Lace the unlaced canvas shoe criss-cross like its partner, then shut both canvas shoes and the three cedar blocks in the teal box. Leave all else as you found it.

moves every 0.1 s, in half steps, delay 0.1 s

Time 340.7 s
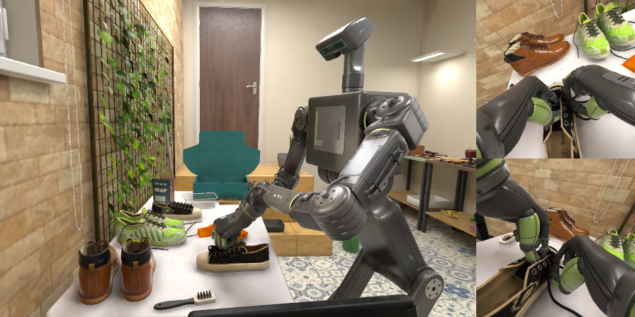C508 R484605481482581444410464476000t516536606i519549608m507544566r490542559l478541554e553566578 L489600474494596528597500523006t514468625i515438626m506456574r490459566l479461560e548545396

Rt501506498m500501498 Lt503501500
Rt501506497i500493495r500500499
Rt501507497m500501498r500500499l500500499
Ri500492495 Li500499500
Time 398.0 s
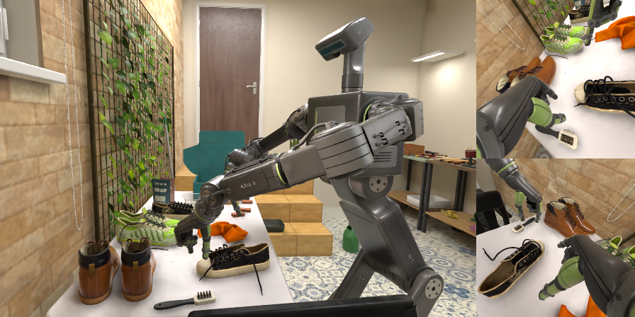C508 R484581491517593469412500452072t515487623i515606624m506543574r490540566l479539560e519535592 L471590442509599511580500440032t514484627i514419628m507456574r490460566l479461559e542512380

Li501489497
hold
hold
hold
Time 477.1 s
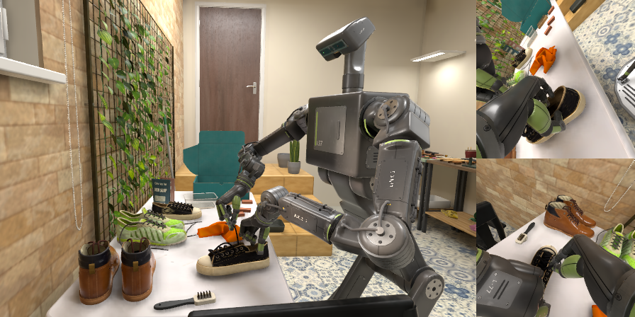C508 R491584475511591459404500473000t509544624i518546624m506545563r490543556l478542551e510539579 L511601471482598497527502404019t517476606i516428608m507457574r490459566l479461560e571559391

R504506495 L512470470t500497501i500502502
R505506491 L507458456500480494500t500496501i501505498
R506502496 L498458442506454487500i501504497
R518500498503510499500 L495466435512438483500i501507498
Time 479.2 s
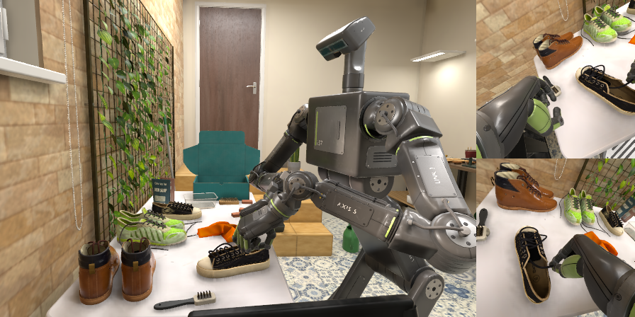C508 R505597480488595472408500538000t508545624i519546624m506545563r490543556l478542551e521561558 L507582430500597526600500501005t518468606i518439608m507457574r490460566l479461560e595553379

Lt500516515i496477517
Lt501534517i496464514
Lt498534511i499467506
Lt499523504i501482500
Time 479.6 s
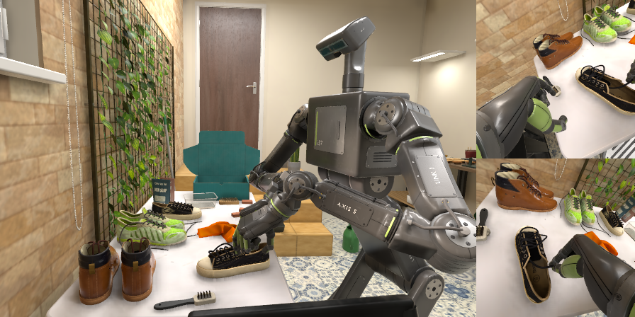C508 R505597479488595472407500538000t508545624i519546624m506545563r490543556l478542551e521561558 L507582430500597526600500501045t518492624i514408626m507457574r490460566l479461560e595553379

Lt498513499i502494499
Lt499506498i501497499
Lt498504498
hold
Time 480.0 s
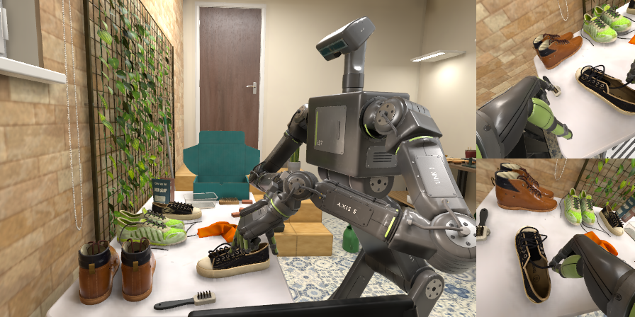C508 R505597479489595472407500538000t508545624i519546624m506545563r490543556l478542551e521561558 L507582430500597526600500501068t516510624i515398625m507457574r490460566l479461560e595553379

Lt500502500
hold
hold
hold
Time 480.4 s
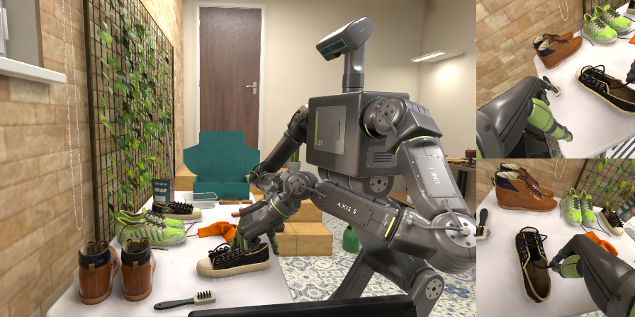C508 R505597479489595472407500538000t508545624i519546624m506545563r490543556l478542551e521561558 L507582430500597526600500501071t516513623i515397624m507457574r490460566l479461560e595553379

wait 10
Rt508518494
Rt508513496i501490495m500500501r500500501l500499501
Rt507500499i499503499m500500502r500499504
Rt507489501i497515502m500499506r500498508l501497505
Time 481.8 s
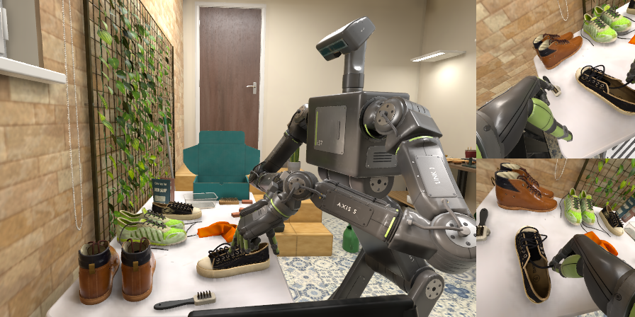C508 R505597479489595472407500538000t508545624i518546624m506545563r490543557l478541552e521561558 L507582430500597526600500501071t516512623i515396624m507457574r490460566l479461560e595553379

Rt507485501i498517502m500499510r500499505l501498507
Rt507486501i497516502m500499508
Rt502494500i499506500m500499504r500500502
Rt500499500i499501500m500500502l500500502
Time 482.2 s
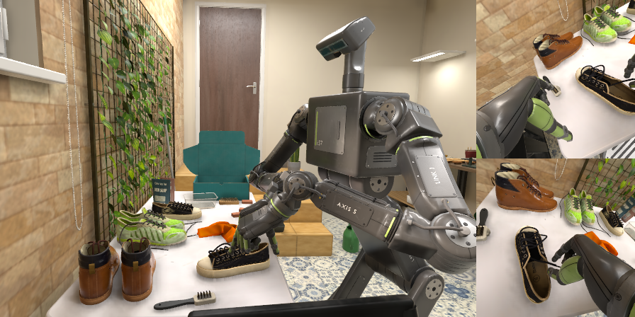C508 R505597479489595472407500538007t516531624i516563626m507544573r490541563l479539558e521561558 L507582430500597526600500501071t516512623i515396624m507457574r490460566l479461560e595553379

R501496503 L501498503t499493501i499503501
R503482510r500500502 L497500516502490501500t499483502i499512501
R503464516 L490502530502478501500i500512501
R501462522502486501500r500499501 L486502540500472500500t500488500i500511500
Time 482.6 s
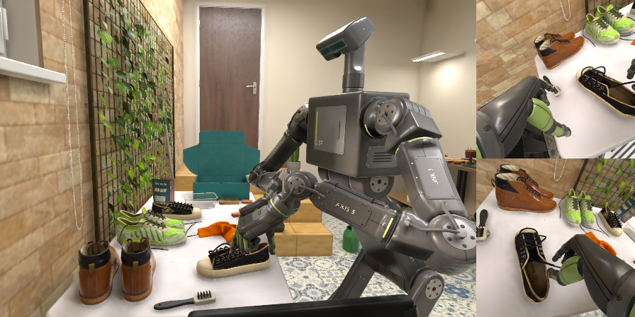C508 R506594480489595471407500538007t515531624i515563626m507543574r490541565l478539560e521561558 L506582432499596527600500506056t515501625i515405626m507457574r490460566l479461560e595554380

R497470522504468501500e473464543 L486500542499472502500t500490499i500509499e476546559
R488480521506448500500e464442568 L486502542499472502500t500489500i500510500
R482488521508430501500e466424588 L486502542502470501500t500487500i500511500
R480492521510420501500e473412592 L484502541502470501500t500489500i500512500
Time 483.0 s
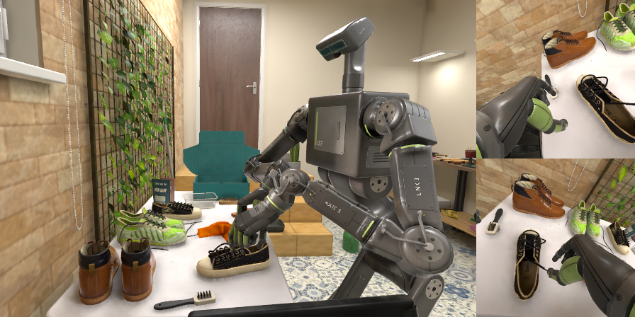C508 R504589485496596473400499510007t515531624i515563626m507544574r490540566l479539560e516554567 L502583440492596526596500527036t515488624i515417625m507457574r490460566l479461560e590564392

R481492519510418501500 L486502540500472500500t500491500i500512500
R482492517510418501500 L486502540499472502500t500492500i500513500
R483494518509418503500 L487502538499472502500t500491500i500513500
R483494518506418506500 L487502538502470501500t500490500i500506500
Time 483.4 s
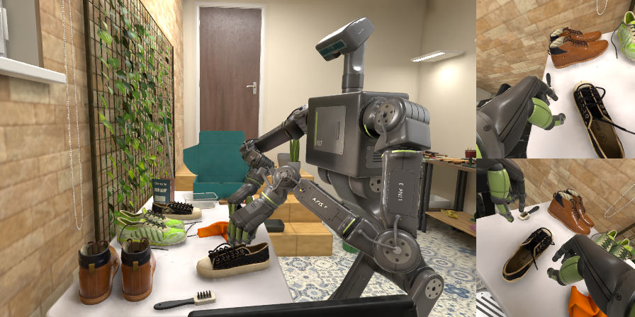C508 R500588489509598483413500451007t515531624i515563626m507544574r490540566l479539560e512535585 L499584449486596525588501547017t515476625i515433626m507457574r490460566l479461560e584570405

R482494515506418508500e486426529 L486502540502470501500t500493500i500504500
R482494515504424508500e479430512 L487502538500474500500t501496499i501506499m500500499l500500499
R485492514504430506500e473434497 L488500534500476500500t500498500i500503500m499500500l501500500
R485494514504432506500e473442491 L490500530501476503500t500497499i500504499
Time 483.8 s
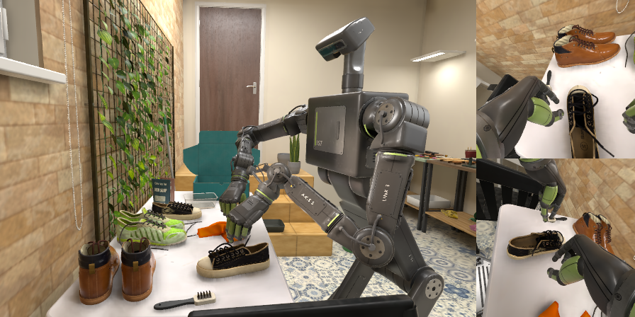C508 R496587493512599493455499411007t515531624i515563626m507544574r490540566l479539560e509520591 L495584457481596522576500565004t515468624i516441625m507457574r490460566l478461559e579573419

R487494513502434507500 L490502528501478503500t500493498i501506498m500500498r500500498l500500499
R487494513499436508500 L490504528502478501500t500499500i500499500m500500501r500500501l500500501
R489494513499434508500 L492504531500480500500m500500501r500500501
R489494515499432510500 L490506530500482500500i499496501m500500501l500500501e478494533
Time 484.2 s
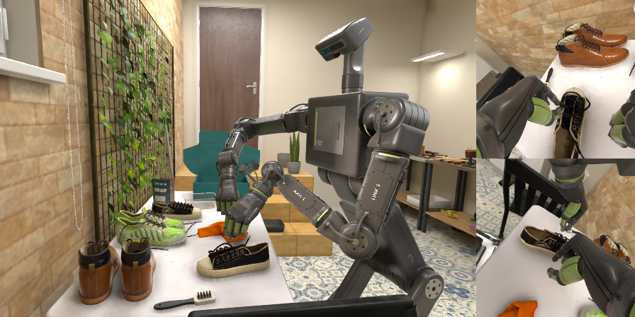C508 R492586497508600499501499400007t515531624i515563626m507544574r490540566l479539560e504510589 L492585464476595520564500577000t515464623i516443625m506457574r490460566l479461559e575574430

R489492515497426509500 L488510528500488500500e475490512
R486494516499420510500 L489516526e473490497
R490494511497436508500 L489522526e473490493
R497496503499470504500 L488524523e473490493
